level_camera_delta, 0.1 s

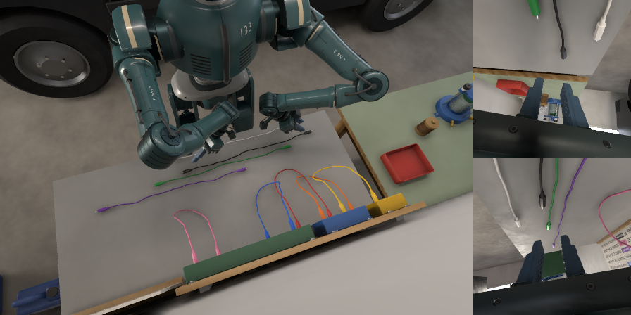R -109 845 362, -57 71 -42, 54 -6 -84, 25. L 292 852 503, 71 70 5, -4 -3 100, 26. Base. Camera 1760, 5 92 39, 100 -5 0

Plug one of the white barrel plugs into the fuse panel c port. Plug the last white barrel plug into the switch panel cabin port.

R452519519504519502500 L468515530499481500500 B500500500
